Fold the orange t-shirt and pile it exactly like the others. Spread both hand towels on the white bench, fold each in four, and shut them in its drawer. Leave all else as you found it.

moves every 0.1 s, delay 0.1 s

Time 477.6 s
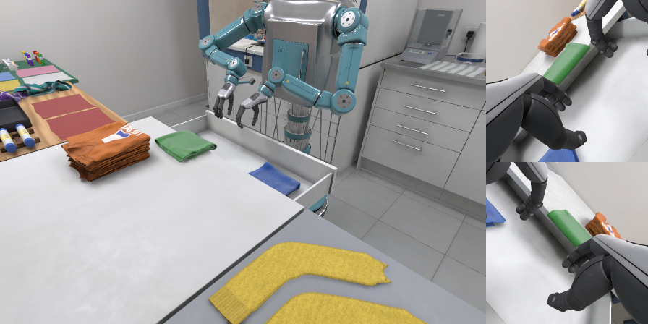C533 R475628552493599488444486418050t515514625i521579626m504579626e455573640 L501628526488599493584514552050t516486624i521421625m504421625e594602516

hold
hold
hold
hold
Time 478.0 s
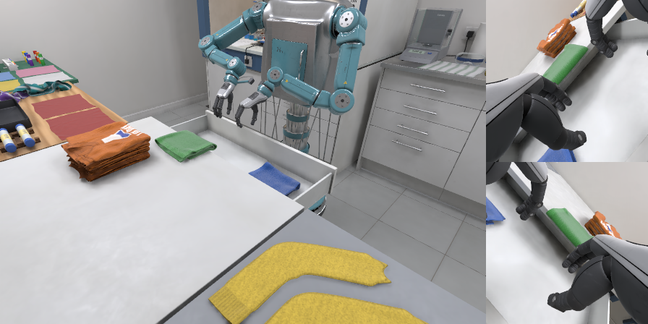C533 R475628553493599489444486418050t515514625i521579626m504579626e454573641 L501628526488599493584514552050t516486624i521421625m504421625e594602517

hold
hold
R496500497497500502500t500497500i500503500m500503500 L496500497498500503500t500504500i500496500m500496500
R492500494494500504500t500494500i500506500m500506500 L492500494496500506500t500506500i500494500m500494500
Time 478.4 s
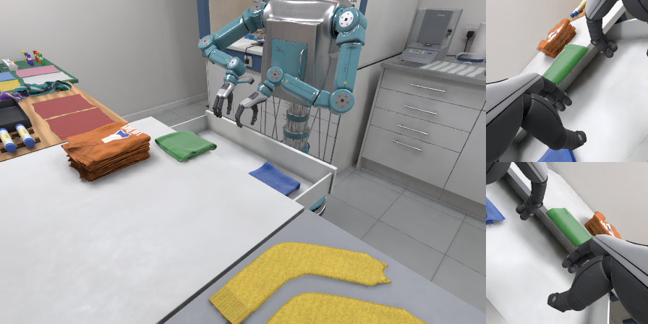C533 R475628553493599489444486418050t515514625i521579626m504579626e454573641 L500628527488599493584514552050t516486624i521421625m504421625e594602517

R490501492493501505500 L490501491495500507500
R489502491492501506500 L489502489495500508500
R487502488490501507500 L487502488494499510500
R484502487489501508500 L485502486493499512500
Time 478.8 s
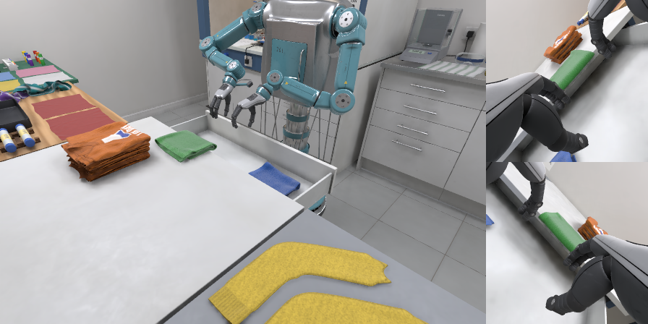C533 R471628550486597479445475421061t515509625i521585626m504585626e455575642 L496628523479597487582525551061t515491624i521415625m504415625e595602517

R482503484488501508500 L482503485492499513500
R481504483487500509500e506509498 L481504482491500514500
R480504481487500509500e506509496 L479504481491500513500
R479505480488500509500e507510493 L478505480492500513500
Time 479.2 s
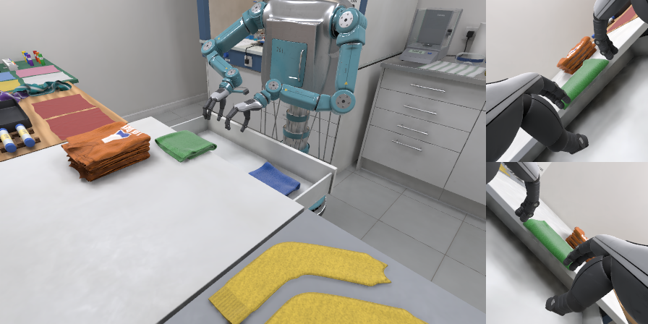C533 R463629543474589464448455427062t515508625i521585626m504585626e457579643 L488629516462589476575545548061t515491624i521415625m504415625e596603519

R478506479488500508500e508511490 L478505480493500512500
R479507479489500508500 L479507480493500511500
R480507479490500507500 L479506480493500510500e486500506
R482506481491500506500 L481507482494500509500e485500506
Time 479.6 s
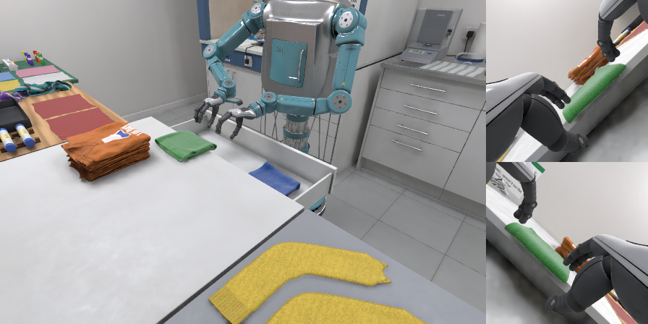C533 R455631535465580451454440435062t515508625i521585626m504585626e461583639 L480631509449580468567560543061t515491624i521415625m504415625e592604522

R484506483492500505500 L484506484495500508500e485500506
R486506485493500505500 L486506487496500507500e486499506
R487505486494500504500 L487505488496500507500e486497503
R490505488495500504500 L489504490497500506500
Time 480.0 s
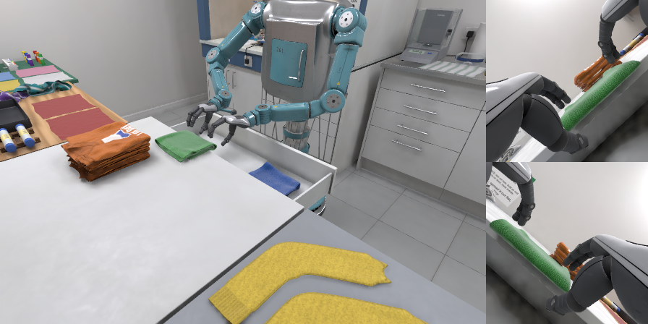C533 R446633526458569441460427444062t515508625i521585626m504585626e464587633 L471633501439569461558572537061t515491624i521415625m504415625e586604524

R494503493 L494502494498500503500
L498500498
R499499500
hold
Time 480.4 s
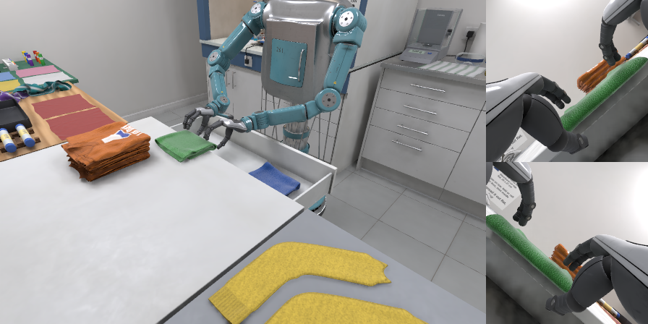C533 R443635522455564438463423448062t515508625i521585626m504585626e466588629 L468634498435564459554577534061t515491624i521415625m504415625e582603524

hold
hold
hold
L500500499
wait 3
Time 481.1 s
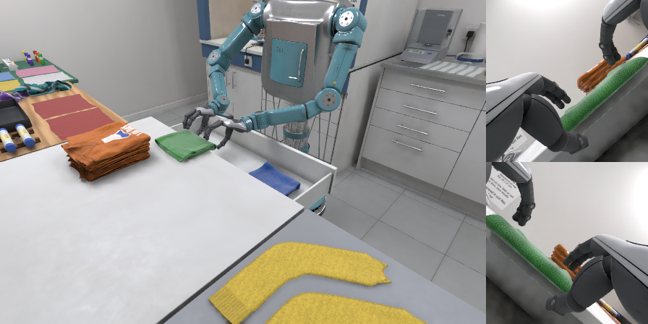C533 R443634522455564438463423448062t515508625i521585626m504585626e466588629 L468634498435564459554577534061t515491624i521415625m504415625e582603524

R499500498 L499500498
R497501496 L497500496
R495501494 L494501494
R493501493 L492501493
R492500491 L491501491
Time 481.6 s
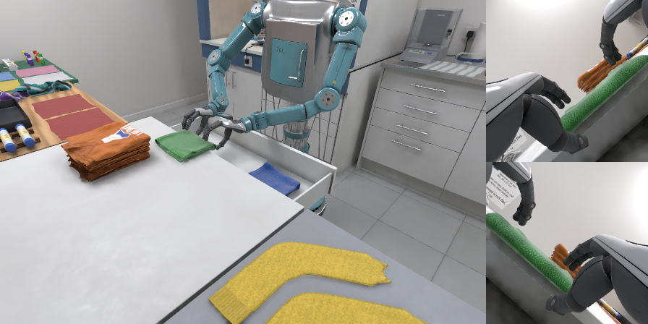C533 R442635521455564438463423448062t515508625i521585626m504585626e467588627 L466634496435564459554577534061t515491624i521415625m504415625e581602524

R492501490 L491500490
R493501491 L492501491
R493501492 L492500492
R494500493 L493501494
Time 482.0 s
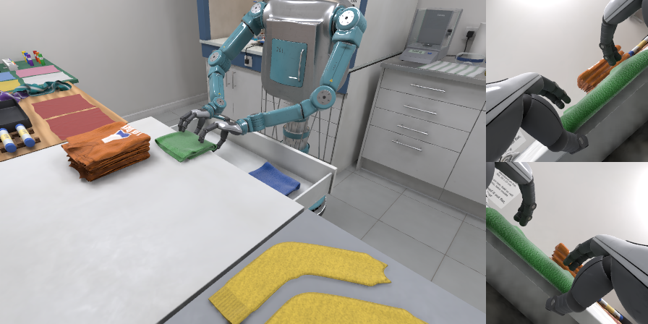C533 R439635517455564438463423448062t515508625i521585626m504585626e467588623 L463635492435564459554577534061t515491624i521415625m504415625e576600523

R496500495 L495500495
R498501498 L498501497
L499500498
R500500500
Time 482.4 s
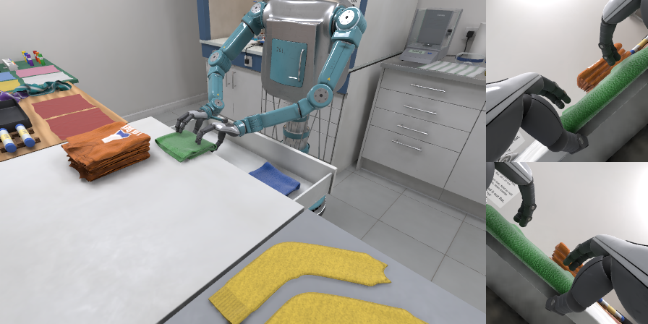C533 R437635515455564438463423448062t515508625i521585626m504585626e468588621 L460635490435564459554577534061t515491624i521415625m504415625e573599522

hold
hold
R500499500t500504500i500496500m500495500 L500499501t500493500i500505500m500505500
R500498500501500499500 L501497501501500499500
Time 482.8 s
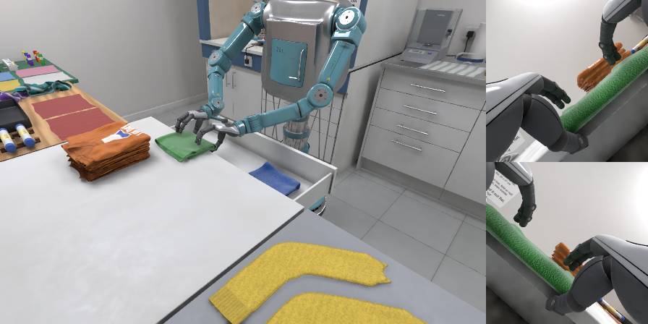C533 R437635515455564438463423448062t515508625i521585626m504585626e468588621 L460635490435564459555577534061t515491624i521415625m504415625e573598522

R500497501502500498500t500504500i500496500m500495500 L501497500501500498500i500505500m500505500
R500497501502500498500t500504500i500496500m500494500 L501497500501500498500t500495500i500505500m500505500
R500497501502500499500i500495500m500494500 L501498501501500498500i500505500m500505500
R500497500502500499500t500503500i500495500m500494500 L501498501501500498500t500497500i500505500m500505500
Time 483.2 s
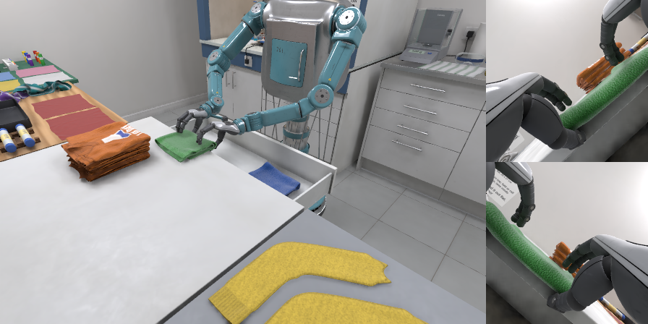C533 R437634515457567439461426446051t515513625i521580626m504578626e467587622 L461634490437566460556575535047t516484624i521422625m504422625e574599522

R501497500t500504500i500495500m500494500 L501498501501500498500t500497500i500505500m500505500
R501498501502500499500t500504500i500494500m500494500 L501498501501500498500t500497500i500505500m500505500
R500498501502500499500t500504500i500494500m500494500 L501498501501500498500t499497500i500505500m500505500
R500498500502500498500t500505500i500494500m500494500 L501498500502500498500t499497500i500505500m500505500
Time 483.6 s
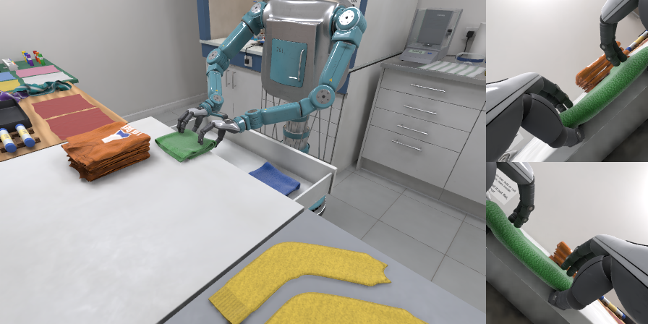C533 R437633516458569441460428444039t515517625i521573626m505570626e466586623 L461633491439569461559572537038t516480624i521428625m504428625e575599522

R500499500t500505500i500494500m500494500 L501498500t500496500i500505500m500505500
R500499501501500499500t500506500i500494500m500494500 L501499500501500499500i500505500m500505500
R500499501502500499500t500506500i500494500m500494500 L501499501501500498500t500496500i500505500m500505500
R500499501502500499500t500506500i500494500m500494500 L501499501501500498500t500496500i500505500m500505500
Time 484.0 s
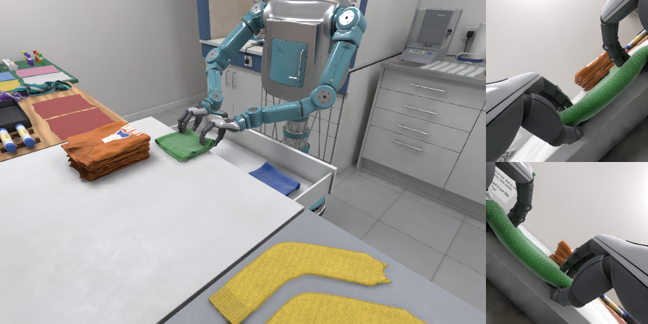C533 R437633516459571443459430442026t515523625i521566626m505563626e465585623 L462633491440571463560570538028t515477624i521434626m504434625e576600522

R501499501502500499500t500506500i500493500m500494500 L501499500501500498500t500496500i500505500m500505500
R501500501502500498500t500506499i500493499m500494499 L502499500501500498500t500496500i500506500m500505500
Rt500506499i500493499m500494499 L502499501501500498500t500496500i500506500m500505500
R500499501502500499500t500506499i500494499m500494499 L501500501501500498500t500496500i500506500m500505500
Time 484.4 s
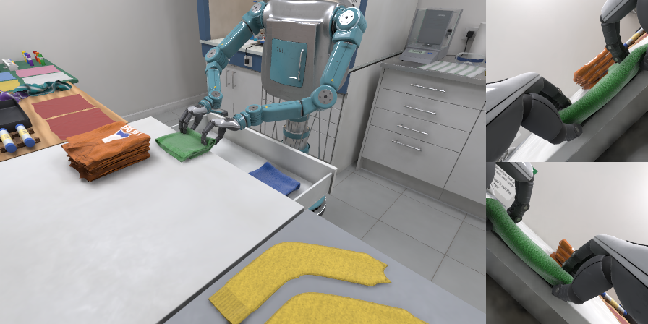C533 R438633516461574445457432440014t515529625i521558626m505557626e464584624 L462632491443573464562568539018t515473624i521440626m504440625e577599521

R500499501502500499500i500495500m500494499 L501500501501500498500t500495500i500507500m500505500
R500499501502500499500t500506500i500494500m500493499e496495499 L501500501501500498500t500495500i500507499m500506500
R500500501502500499500t500501500i500493499m500493499 L502500501502500498500t500494500i500508499m500506500
R500500501502500499500i500492498m500498498 Lt500498500i500509498m500507499
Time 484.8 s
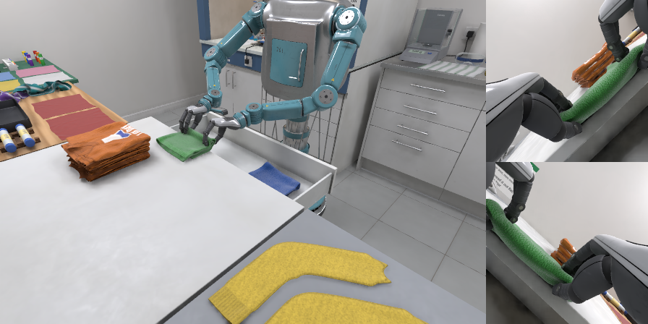C533 R438632517462575447456434439010t515529625i521555627m504554627e463583624 L463632492445576465564566540012t515471625i521444627m504444627e577599520

R500501501501500499500t500508498i500494498m500496498 L501500500i500504498m500508498
Rt500514497i499493497m500495497 Lt500497499m500509498
Rt501518496i499491497m500493498 Lt500488498i499507498m500504498
Rm500493497 Lt500483496i499508497m501504497
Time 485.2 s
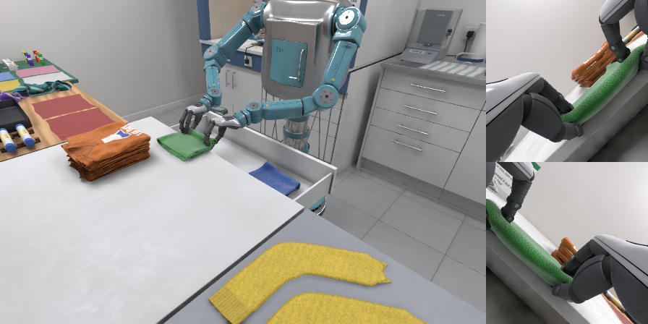C533 R438632517462576448456436438009t515530625i521553626m504554627e462582624 L463632492445576466564565541012t516475626i521448626m504448627e577599519

Lt501480495i499510496m501505496
Rt501516495i499490496m501492496
Ri499490496
R500497501501500499500 L501497500501500499500
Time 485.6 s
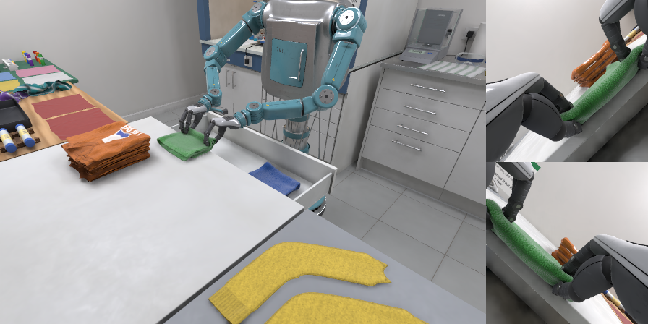C533 R438632517462576448456435438008t515530625i521552626m504553627e462582624 L463632492445576466564565541009t516470625i522447626m504446627e577599519

R502490503502500499500 L502490501501500498500
R503484504502499499500t501516496 L502484502501501497500
R503482505502499498500 L502482504501501497500
R504482506503499498500 L503482504502501497500
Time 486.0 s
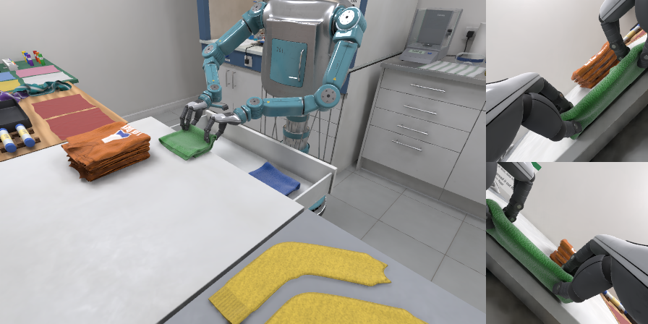C533 R439628518464578449455438436007t516531625i521553626m505553627e460580626 L464628492447578467567562541008t516470625i522447626m504447626e578598517

R505483507503499498500 L505483505502501497500
R506483507503500498500e489485506 L505483505502501497500
R506482508504500497500 L506482507503500496500
R507481509505500497500 L507481508503500495500
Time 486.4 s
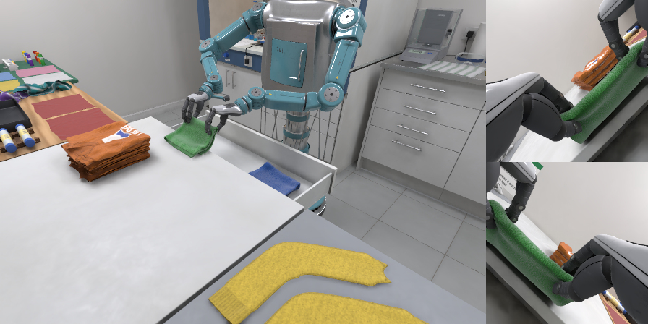C533 R441621521467582452453442433007t516531625i521553626m505553627e456575629 L466621495451582470570558542008t516470625i522447626m504447626e580596512

R509480510506500496500 L509480510503500494500
R510481512506500496500 L510481512504500494500
R511482513506500496500 L512482513504500494500e501492491
R512485514506500496500 L513485514504500494500e500493492
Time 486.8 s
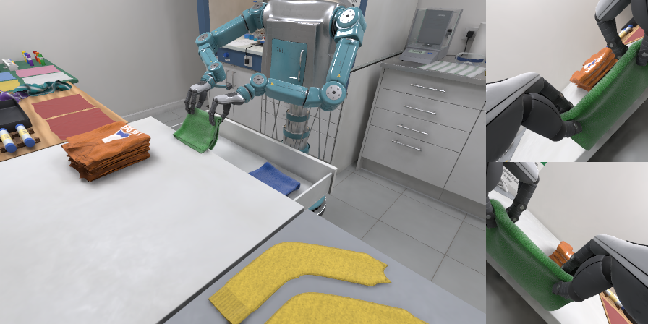C533 R446613526472587459450450429007t516531625i521553626m505553627e452568632 L470613500458587475574549545008t516470625i522448626m504447626e580593509

R513490515506500496500 L514490515504500493500
R514495516506500496500 L514495517504500493500
R516497518506500496500 L515497517503500494500
R517498519507500496500e496491506 L517499519504500494500
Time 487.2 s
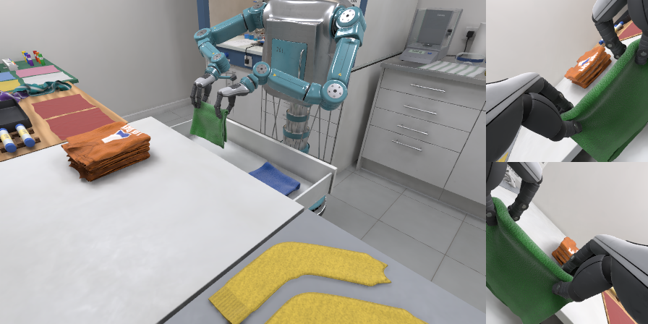C533 R452610533477592467448460425007t516531625i521552626m505553627e450564635 L476609507466592479578540548008t516470625i522448626m504447626e581591507

R518499519507500496500e496491506 L518500520504500493500
R517500519507500495500 L518500519504500493500
R516500519506500495500 L517500519504500493500
R515502517505500496500 L515502517504500494500
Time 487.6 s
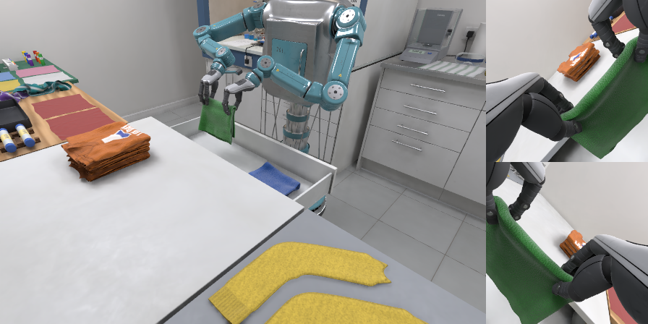C533 R459609541483596476446470421007t516530626i521552626m505552626e449561637 L484609515474595485582530550008t516470625i522448626m504447626e582593508

R513506516505500497500 L513506515503500495500
R512512515504500498500 L512511514502500496500
R511517514503500498500 L511516514502500497500e506505504
R510520513503500498500 L510519512502500497500
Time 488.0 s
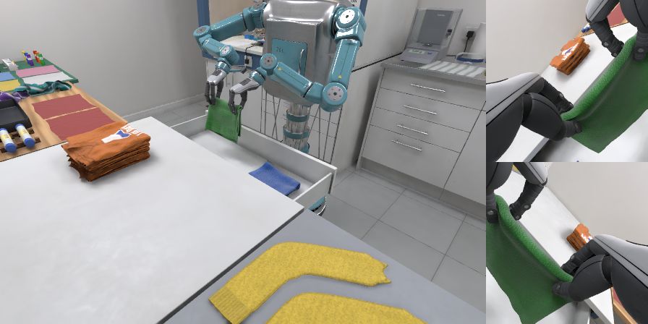C533 R465613548487597481445477420007t516530626i521552626m505552626e449561640 L490612522481597489583522550008t516470625i522448626m504447626e583594510

R509520511503500498500e502506503 L510521511501500497500
R509520510503500498500e502506502 L510520510501500497500
R509519509e503507502 L509519509501500498500
R509518509502500499500 L509517508501500498500
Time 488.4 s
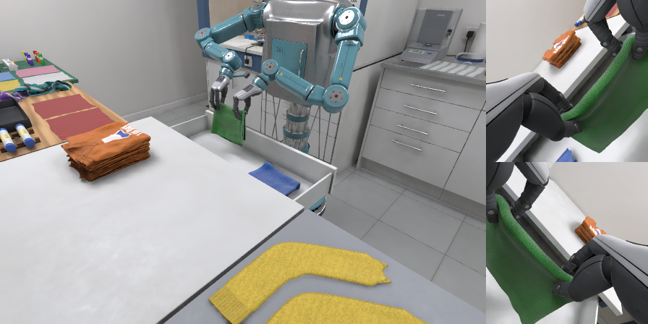C533 R469620552490598485444482419007t516530626i521552626m505552626e450564641 L494620526484598490584518551008t516471625i522448626m504447626e586597512

R508517509 L509517507
R507516508501500499500 L508516507501499499500
R507516507 L507516507501499499500
R507516507501500499500 L507515506501500499500
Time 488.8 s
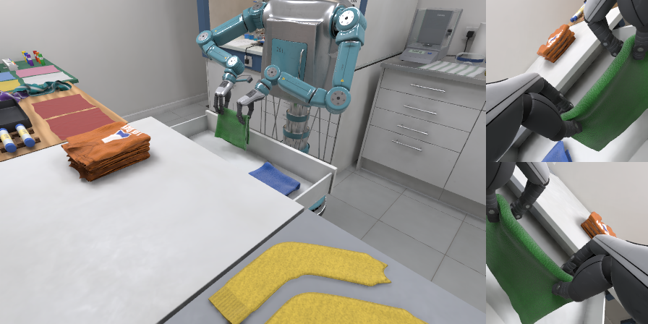C533 R473627556491599487444484419007t516530626i521552626m505552626e451568643 L498627530487599492584516552008t516471625i522448626m504447626e589599514

R507516506 L507516505
R505512505501500500500 L505512504500500499500
L503507502500500499500
hold
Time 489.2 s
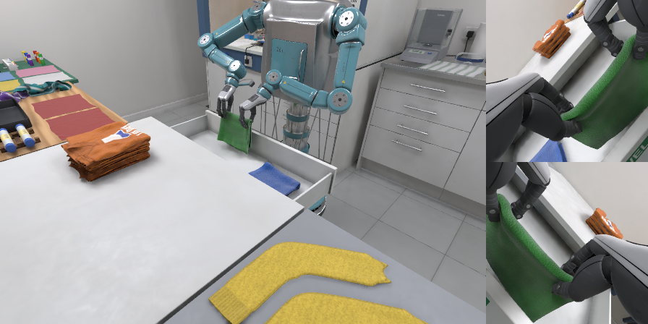C533 R476633559492599488444486418007t516530626i521552626m505552626e453571644 L500633533488599493585514551008t516471625i522448626m504447626e592601516

hold
hold
hold
hold
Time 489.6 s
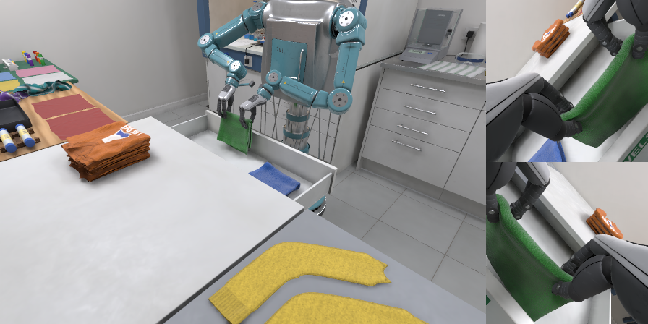C533 R476633559492599488444486418007t516530626i521552626m505552626e453571644 L501633533488599493585514551008t516471625i522448626m504447626e592601516

hold
hold
hold
R499501500
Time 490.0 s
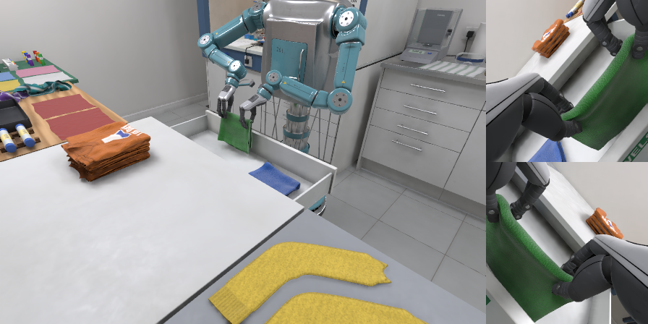C533 R476633559492599488444486418007t516530626i521552626m505552626e453571644 L501633533488599493585514551008t516471625i522448626m504447626e592601516

hold
hold
hold
hold
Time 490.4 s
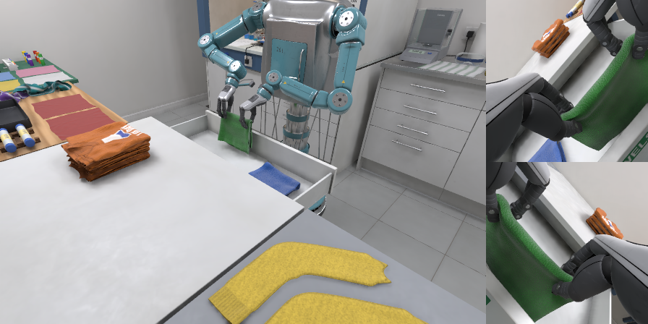C533 R476633559492599488444486418007t516530626i521552626m505552626e453571644 L501633533488599493585514551008t516471625i522448626m504447626e592601516

R500506501 L500505500
R501511502 L501510501
R502513502 L502512501
R500512500 L501512499
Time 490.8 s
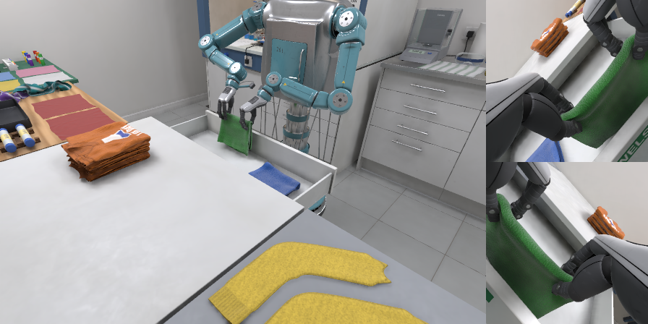C533 R476636559492599488444486418007t516530626i521552626m505552626e454572644 L501636533488599493585514551008t516471625i522448626m504447626e593602517

R495510495 L496510494
R490508491501500499500e498498492 L490508490501500499500e493497495
R485507486502500498500e497495488 L485506485501500498500e487494493
R482507483503500498500e497495487 L482506482502500498500e485494494
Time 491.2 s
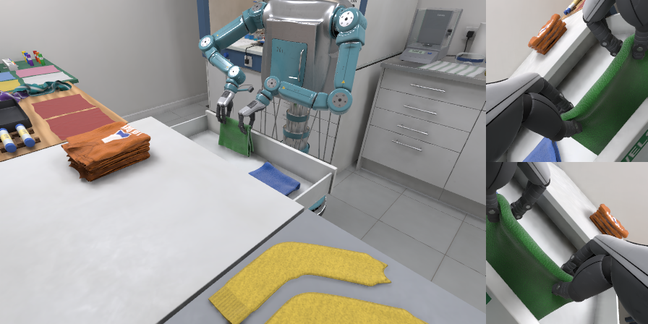C533 R474639557493599490444487418007t516530626i521552626m505552626e454573643 L499639531489599494585512551008t516471625i522448626m504447626e593602517

R481506482503500498500e498496486 L481506481502500497500e484494495
R481506483503500498500e498496486 L482506482502500497500e483493495
R483506484503500498500e499496486 L483506484502500497500
R484506485503500498500e499496486 L485506485502500497500
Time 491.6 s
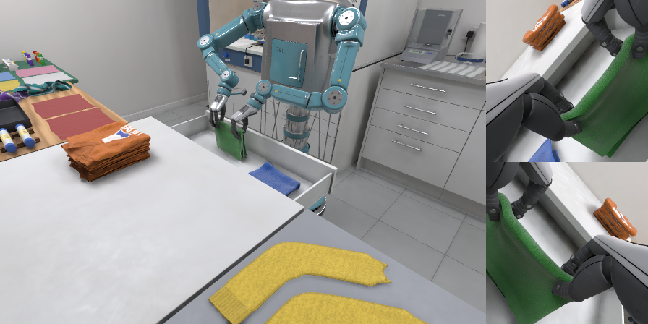C533 R467642550496600494444493418007t516530626i521552626m505552626e453572637 L491642524494600496585507552008t516471625i522448626m504448626e586599515

R487506487503500498500e500497487 L487506486502500497500
R488506489503500498500e501498488 L489505488502500497500
R490506491502500499500e501498490 L491505490
R492505493502500499500 L492504492501500498500
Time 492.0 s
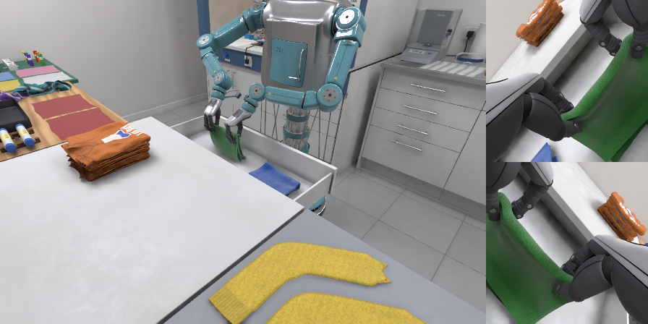C533 R462644545499600499443498418007t516530626i521552626m505552626e453570632 L487644520498600499586502552008t516471625i521448626m504448626e580597514

R495503496 L495503495
hold
hold
hold
hold
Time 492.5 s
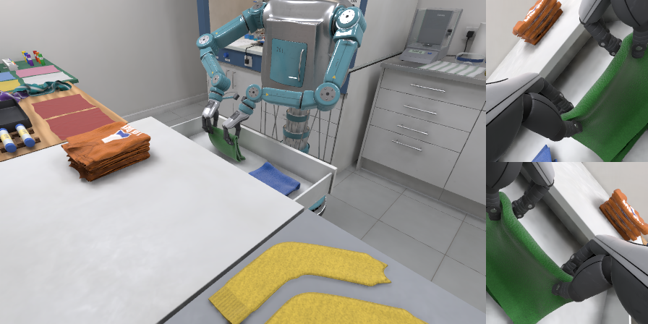C533 R461645544500600500443500418007t516530626i521552626m505552626e453570629 L485645518500600500586500552008t516471625i521449626m504448626e578596514

R497502498 L498502496
R495505496 L496505494500500499500
R493507494501500499500 L494506493
R492508493 L492507492501500499500
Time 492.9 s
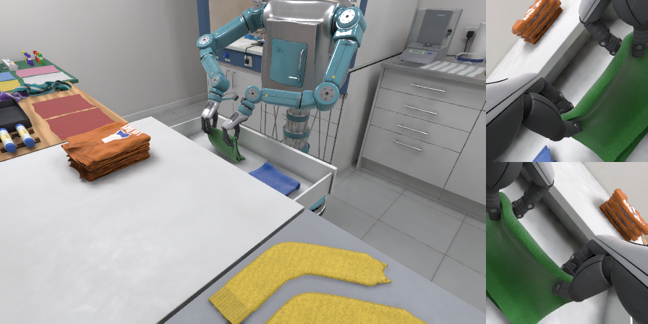C533 R460647543500600500443500418007t516530626i521552626m505552626e453570629 L484647517501600500586499552008t516471625i521449626m504448626e577595514

R491509492501500500500 L492509491
R490511492502500500500 L491511490501500499500
R490513491502500499500 L490513490
R489515490 L490514490501500498500
